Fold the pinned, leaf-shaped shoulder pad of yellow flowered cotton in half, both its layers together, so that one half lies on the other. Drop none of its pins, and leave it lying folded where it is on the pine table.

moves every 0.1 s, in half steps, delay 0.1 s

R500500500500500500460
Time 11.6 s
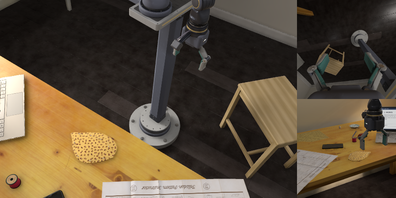C551 R544652416500600500426500567096e523536456

R485502493500500500460
R461504484500498500460
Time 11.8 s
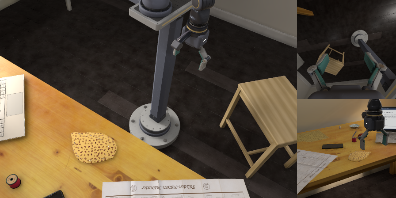C551 R544652416500600500426500567096e523536456

R436508472499496498500
R418512465499496498460
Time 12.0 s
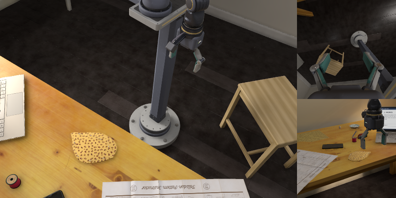C551 R539652413500600500425500566087e521536455

R412518463499496498460
R410520461497496500460
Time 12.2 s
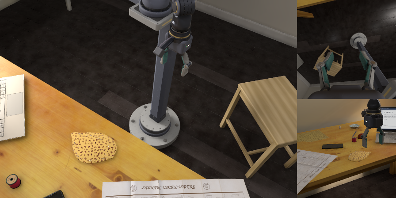C551 R529654409501600500424501565069e518537453

R410522461497496500466
R412526463499496498500
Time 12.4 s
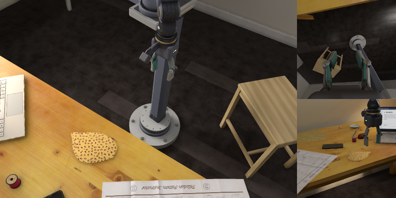C551 R519657405502600499423502564051e513538449

R414530463499496498500
R414532463497496500500
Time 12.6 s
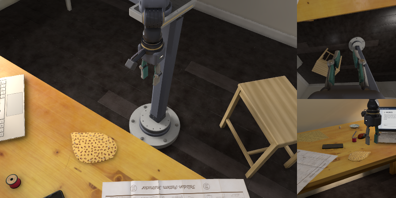C551 R509660401503600499422503562033e507541445

R414534463497494500500
R414536463497494500500
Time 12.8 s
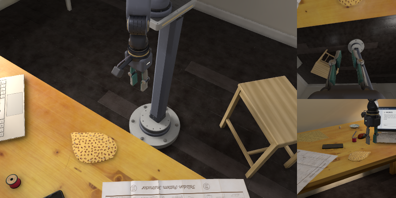C551 R500663397504600498421504561031e501544442

R417538463497496500500
R417542463497496500500
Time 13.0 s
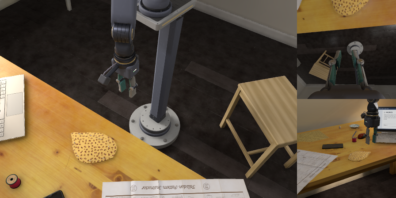C551 R490667393505600497419505559031e495549438

R417544463497494500500
R418544465499494498500
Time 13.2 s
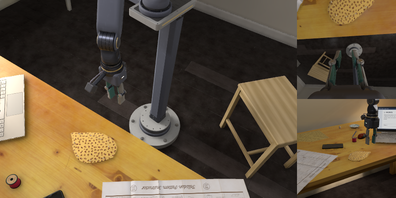C551 R481672389505600497418506558031e488554435

R421546466499496498500
R423548464497496500500
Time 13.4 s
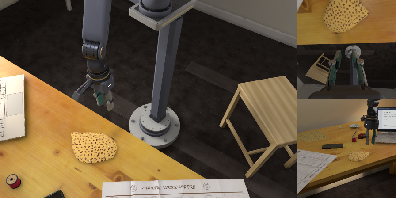C551 R472677385507600497417507556031e481560432

R423548464497494500500
R421550466497494500500
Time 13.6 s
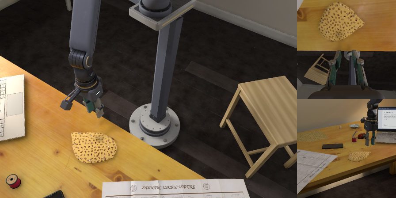C551 R463683382507600497416508554031e476567430

R424554466497496500500
R427558466497496500500
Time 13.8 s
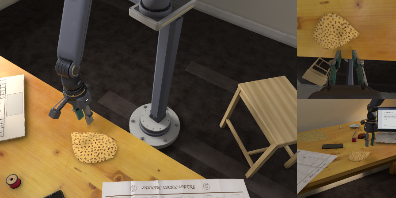C551 R454689378508600496415509552031e470576429

R441552473497496500500
R463538482497496500500
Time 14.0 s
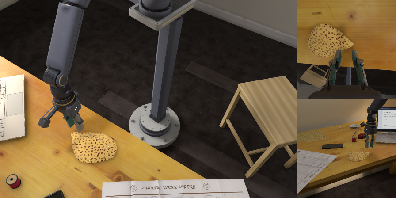C551 R446695375509600496414510551031e466586427

R482520488
hold
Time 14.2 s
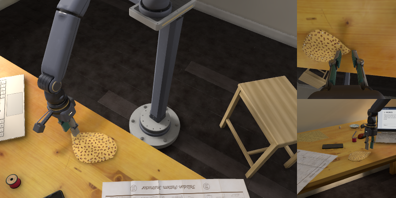C551 R443699373509599495414511549031e463592427

hold
hold
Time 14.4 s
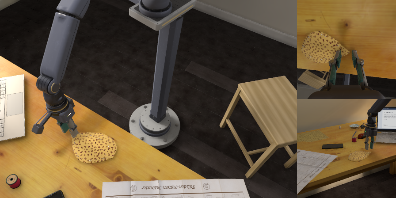C551 R442699373509599495414511549031e463594427

hold
hold
R500502500
